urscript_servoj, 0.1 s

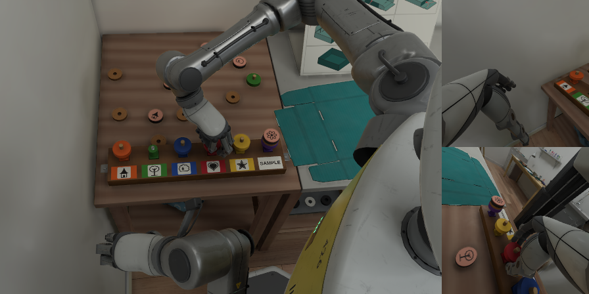R joints 50 61 -72 114 103 -87 -109, 418 -281 846, -1 0 -100, -98 21 0, 49, tips 13 18 134, 26 83 135, 7 83 136, -11 43 71. L joints 2 7 -56 134 -34 -105 80, 410 46 926, 19 -29 -94, -86 -51 -2, 104, tips 9 10 133, 25 -112 135, 6 -113 135, -11 -113 131. Torso joints 791. Base. Camera 202 209 1718, 19 -48 -86, -88 -47 7
servoj([0.8651, 1.0733, -1.2512, 1.9923, 1.8011, -1.5109, -1.9102]) # right
rq_move(135) # right
set_thumb([0.013, 0.018, 0.134]) # right
set_index([0.026, 0.083, 0.135]) # right
set_middle([0.007, 0.083, 0.136]) # right
set_ring([-0.011, 0.043, 0.071]) # right
servoj([0.0298, 0.1218, -0.9857, 2.3319, -0.5876, -1.8303, 1.3894]) # left
rq_move(0) # left
set_thumb([0.009, 0.010, 0.133]) # left
set_index([0.025, -0.112, 0.135]) # left
set_middle([0.006, -0.113, 0.135]) # left
set_ring([-0.011, -0.113, 0.131]) # left
set_torso([0.791])
set_base([0.000, 0.000, 0.0000])

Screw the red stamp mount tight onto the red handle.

servoj([0.8595, 1.0793, -1.2451, 1.9906, 1.8083, -1.4983, -1.8966]) # right
rq_move(158) # right
set_thumb([0.014, 0.023, 0.134]) # right
set_index([0.026, 0.078, 0.135]) # right
set_middle([0.007, 0.078, 0.136]) # right
set_base([0.000, 0.000, -0.0001])
